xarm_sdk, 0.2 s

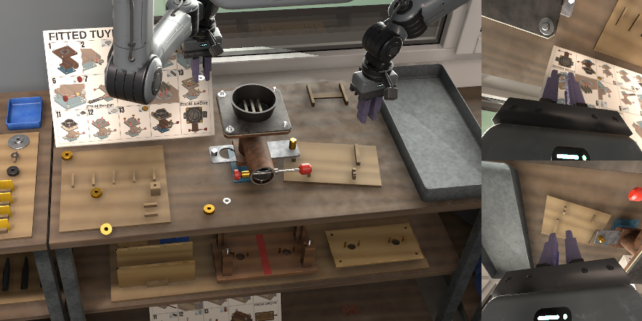R 99 -271 998, 0 0 -100, -24 97 0, 18. L 307 102 996, 0 0 -100, -10 99 0, 18. Base. Camera -1114 289 2075, 71 -15 -69, -17 -98 4
right.set_servo_cartesian([98.6, -271.2, 998.0, -180.0, 0.0, -165.9])
right.set_gripper_position(160)
left.set_servo_cartesian([307.0, 102.3, 995.6, 179.8, 0.3, -174.0])
left.set_gripper_position(162)
base.move(0.0, 0.0, 0.0)

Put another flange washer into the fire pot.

right.set_servo_cartesian([98.4, -271.2, 998.1, -180.0, 0.0, -165.9])
left.set_servo_cartesian([292.8, 54.6, 1010.6, 179.8, 0.3, -168.0])
left.set_gripper_position(109)
base.move(-0.2, -0.1, 0.0)
